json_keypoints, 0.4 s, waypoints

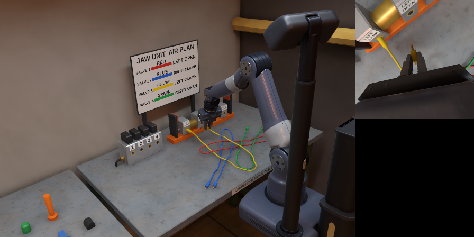R 595 -85 91, 31 -10 -94, -30 -95 0, 14. Base. Camera -505 933 868, 72 -54 -43, -63 -78 -7
{"arm": {"points": [557.1, -72.6, 204.2, 599.8, -68.6, 90.9, 589.8, -100.8, 91.0]}, "base": [0.0, 0.0, 0.000]}

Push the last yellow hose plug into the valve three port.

{"arm": {"points": [564.5, 26.2, 206.0, 604.4, 28.2, 92.4, 600.3, 8.6, 92.4]}, "base": [-0.1, 0.1, 0.000]}
